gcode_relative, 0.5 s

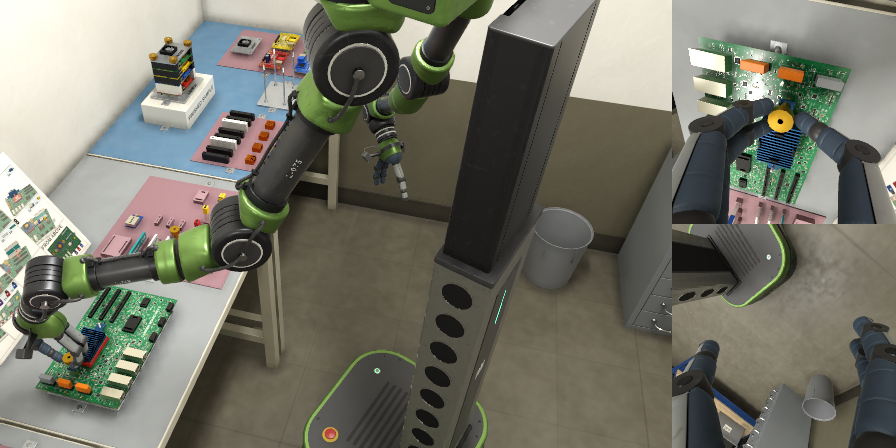R 293 -377 800, -26 18 -95, 83 -46 -31, 126, tips 0 -75 146, 12 74 147, -12 74 147. L 484 590 940, -15 -7 -99, 89 42 -17, 21, tips 0 20 145, 12 -18 147, -12 -18 146. Base. Camera -332 883 2000, 39 -60 -70, -83 -56 2

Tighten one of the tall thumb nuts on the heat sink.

T2 G91 G1 X-0.5 Y-4.3 Z0.1 A-0.1 B0.3 C-54.9 S0.0
T2 M100 (thumb) 0.0 -13.0 -5.2
T2 M100 (index) 0.0 8.8 -3.6
T2 M100 (middle) 0.0 10.1 -3.7
